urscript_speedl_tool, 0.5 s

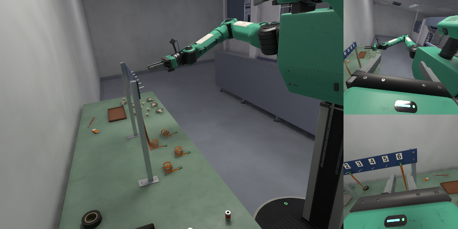R -127 217 1113, -95 14 -28, -28 0 96, 30. L 270 -14 613, -2 10 99, 100 1 2, 110. Camera 596, -4 39 92, 99 11 0

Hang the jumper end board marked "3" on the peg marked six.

halt
